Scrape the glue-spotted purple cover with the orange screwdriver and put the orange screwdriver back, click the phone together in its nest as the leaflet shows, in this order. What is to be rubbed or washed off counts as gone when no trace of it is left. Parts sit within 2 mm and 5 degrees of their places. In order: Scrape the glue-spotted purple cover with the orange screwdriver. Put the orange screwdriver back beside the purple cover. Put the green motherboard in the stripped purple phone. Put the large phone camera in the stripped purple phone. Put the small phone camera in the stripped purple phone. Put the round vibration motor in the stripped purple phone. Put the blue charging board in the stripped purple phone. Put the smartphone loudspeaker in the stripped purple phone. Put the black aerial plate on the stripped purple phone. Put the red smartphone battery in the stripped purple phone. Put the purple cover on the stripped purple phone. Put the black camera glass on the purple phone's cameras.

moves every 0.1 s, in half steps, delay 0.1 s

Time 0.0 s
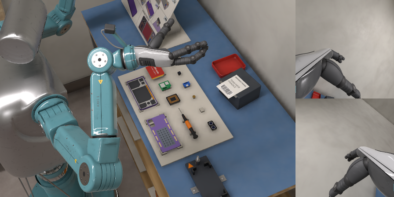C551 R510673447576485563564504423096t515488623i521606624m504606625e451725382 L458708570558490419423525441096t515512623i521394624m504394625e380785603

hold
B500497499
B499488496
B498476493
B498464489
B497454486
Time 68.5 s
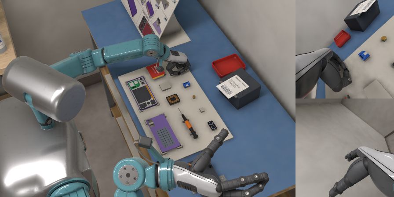C551 R532673358585485550551504414096t515488623i521606624m504606625e463725303 L507819547500600500407500463002t518466606i518443608m506456569e413785540

L496492501
L481482496
L462476490
L435478484e441490527
L415482479e420486531
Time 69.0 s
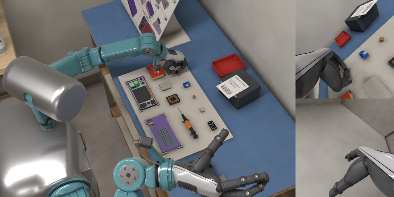C551 R532673358585485550551504414096t515488623i521606624m504606625e463725303 L503816546500600500407500463002t518466606i518443608m506456569e409784542

L399490477
L395498475
L404504477498500501500
L418506479
L441506485
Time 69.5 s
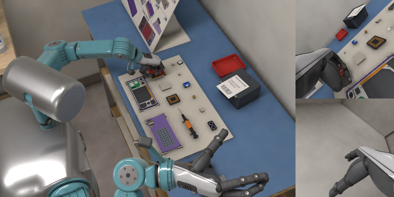C551 R532673358585485550551504414096t515488623i521606624m504606625e463725303 L478814540501600501407501463002t518466606i518443608m506456569e385779548

L463506492
L482504495
hold
hold
hold
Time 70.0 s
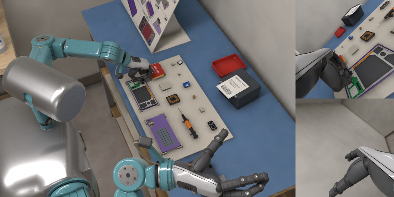C551 R532673358585485550551504414096t515488623i521606624m504606625e463725303 L469815538500600500407500463002t518466606i518443608m506456569e376773550

L499512503497504502500
L499522503493506505500
L498524501
L500518500498502501500
L500512500
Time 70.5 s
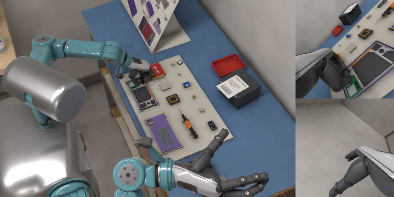C551 R532673358585485550551504414096t515488623i521606624m504606625e463725303 L469819538498600497406497466002t518466606i518443608m506456569e376774550

L500508500
L500506500
L500506500
hold
hold
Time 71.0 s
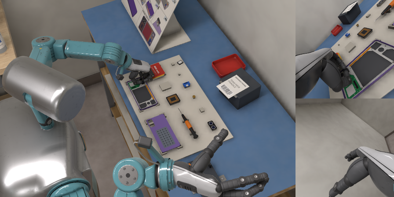C551 R532673358585485550551504414096t515488623i521606624m504606625e463725303 L469820538498600497406497466002t518466606i519443607m506456569e376774549

L499506498
L498506497
hold
hold
hold
L500500500500500500500
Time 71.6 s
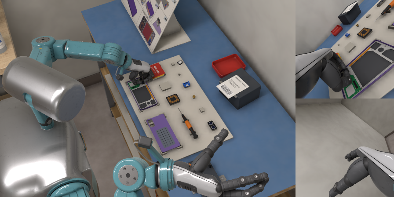C551 R532673358585485550551504414096t515488623i521606624m504606625e463725303 L469820538499600497406498466002t518466607i519444607m506456569e376774549

hold
hold
hold
L500502500t499498499i500501500
L500504500t500499500
L499504498499500503500t500501500i500499500
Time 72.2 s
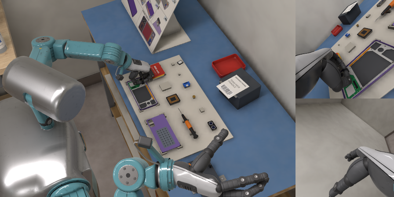C551 R532673358585485550551504414096t515488623i521606624m504606625e463725303 L469820538499600497406498466002t518466607i519443608m506456569e376774549

Lt501502500i500498500
Lt500503500i499497500
Lt500501500
Li499497501
L500500500
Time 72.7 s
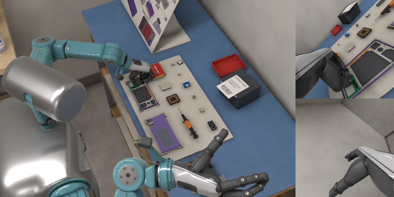C551 R532673358585485550551504414096t515488623i521606624m504606625e463725303 L469820538498600497406497466005t518468607i518442607m506456569e376774549

L500498500
L500492500i499497502
L500486500
L500486500i500499500m500500502
L500488500m500500504
Lm500500504
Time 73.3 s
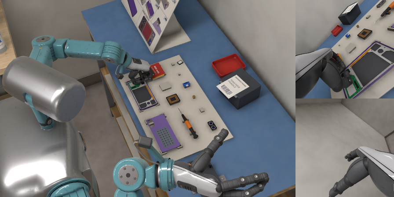C551 R532673358585485550551504414096t515488623i521606624m504606625e463725303 L469817538497600497406497466006t518468607i518439608m506457570e376773550

Lt499499500
Lm500500502
hold
L506498498t500502500i500498500
L519494492
L537492484502500499500
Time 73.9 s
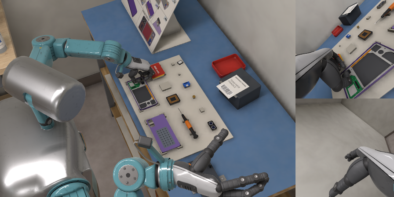C551 R532673358585485550551504414096t515488623i521606624m504606625e463725303 L470816537497600497406497466006t517468606i518438608m507457574e378775550

L559488473502498499500
L577488464502498499500
L588492458502498499500
L594494457
L596496456502498499500
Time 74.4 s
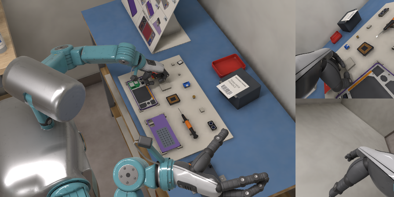C551 R532673358585485550551504414096t515488623i521606624m504606625e463725303 L488814529498600498406498465008t518469606i518437608m507457574e402786543

L596500456502498496500
L592502458
L585504461
L574506466502498499500
L559506473503498498500
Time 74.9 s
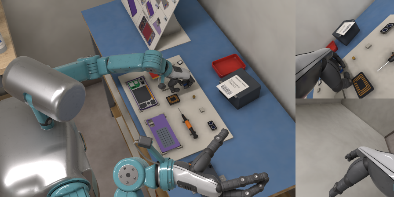C551 R532673358585485550551504414096t515488623i521606624m504606625e463725303 L510814519499600499407499464008t517469606i518437608m507457574e422788533

L541506481
L524504488
L511502495
hold
hold
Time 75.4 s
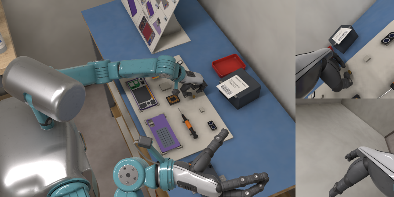C551 R532673358585485550551504414096t515488623i521606624m504606625e463725303 L520815515500600500407500463008t517469606i518437608m507457574e431787527

L498506501
L498514501
L500520500
L500520500
L500514500
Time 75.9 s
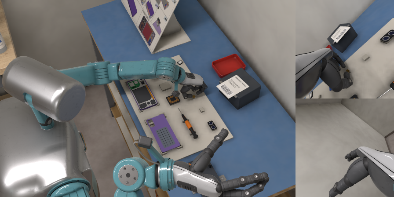C551 R532673358585485550551504414096t515488623i521606624m504606625e463725303 L520819515500600500407500463008t517469606i518437608m507457574e430788526

L500508500
L500504500
hold
Lt500497500i500503500
Lt500495500i500505500
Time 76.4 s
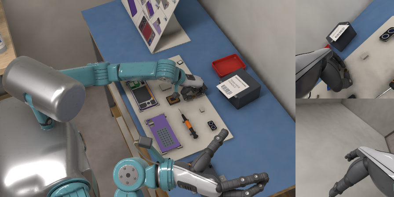C551 R532673358585485550551504414096t515488623i521606624m504606625e463725303 L520820515500600500407500463007t518469606i518437608m507457574e429789526

Li500505500
Li501505500
Li501505500
Lt500503499i500501499
Lt500501498i500502498m500500499
